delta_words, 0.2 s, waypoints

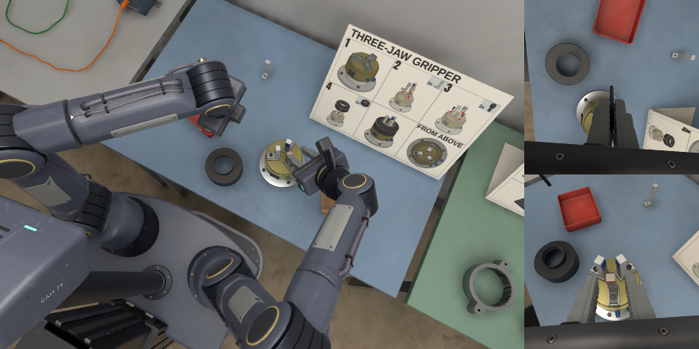R 88 826 272, -41 69 59, 83 1 56, 28. L -74 750 342, 4 97 23, 47 -22 85, 4. Base. Camera 1915, 0 96 26, 100 0 0

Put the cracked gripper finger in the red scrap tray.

R left 9 away 8 tipnear 1 cw 2 tipright 1 L left 100 up 19 away 48 tipaway 10 cw 15 tipleft 4 close 4 B500500500
